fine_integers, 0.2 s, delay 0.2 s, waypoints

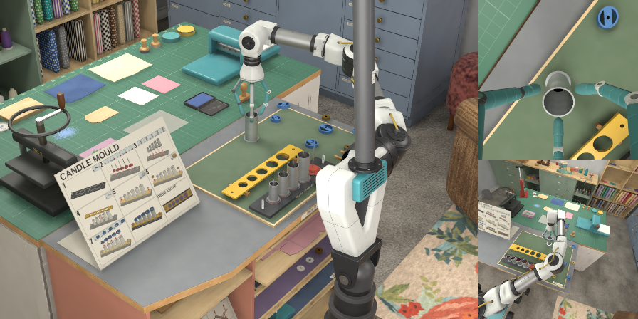R 663 -320 968, 0 0 -100, -98 -17 1, 57, tips 0 -35 199, 30 17 199, -30 18 199. Base. Camera -770 1439 2275, 54 -64 -55, -76 -65 1
66317,-31966,96798,24038,-20148,-27,5697,0,-3531,19931,2984,1742,19930,-3004,1754,19913,0,0,0

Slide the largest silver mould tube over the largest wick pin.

66277,-31881,96117,23982,-20090,-240,5085,0,-3331,19931,2784,1642,19930,-2904,1654,19913,0,53,1
